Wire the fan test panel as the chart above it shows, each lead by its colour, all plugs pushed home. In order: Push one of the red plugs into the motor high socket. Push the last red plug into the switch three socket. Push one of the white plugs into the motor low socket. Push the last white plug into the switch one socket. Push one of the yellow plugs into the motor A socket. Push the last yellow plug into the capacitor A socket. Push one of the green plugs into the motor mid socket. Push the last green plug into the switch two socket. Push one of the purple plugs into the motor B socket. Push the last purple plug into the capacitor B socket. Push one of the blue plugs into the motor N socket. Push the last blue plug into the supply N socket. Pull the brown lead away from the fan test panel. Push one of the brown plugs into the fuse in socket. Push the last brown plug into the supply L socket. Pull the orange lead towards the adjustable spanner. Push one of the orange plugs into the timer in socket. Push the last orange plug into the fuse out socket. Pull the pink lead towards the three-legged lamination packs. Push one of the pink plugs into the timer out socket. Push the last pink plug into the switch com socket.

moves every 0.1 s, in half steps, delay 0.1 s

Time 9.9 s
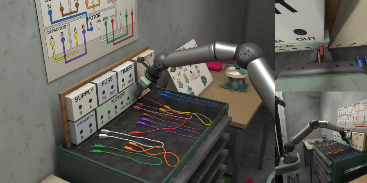C525 R495674609450581531553500585022e601607547

R518458463500488500500
R518464442500478500500
R513476426500470500500
R506486416499466498500
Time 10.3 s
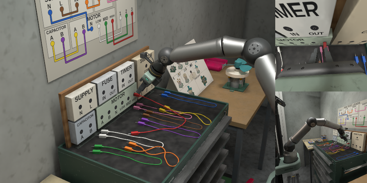C525 R499666601448581527546500589022e608601544

R504494412499464498500
R504494411499464498500
R506492412499464498500
R506494412499464498500
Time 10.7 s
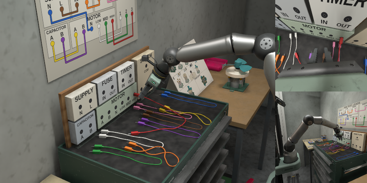C525 R500663582443581512520499598022e616597543

R507494418500466500500e525506511
R505494428498468501500e521508512
R504496446497476499500e511506510
R502498462499484498500
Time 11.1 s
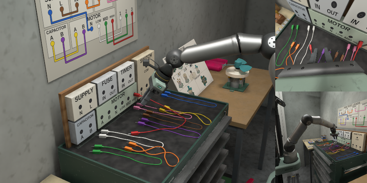C525 R501662564442582497494499600022e621597544

R502500479500492500500
hold
hold
R500500500
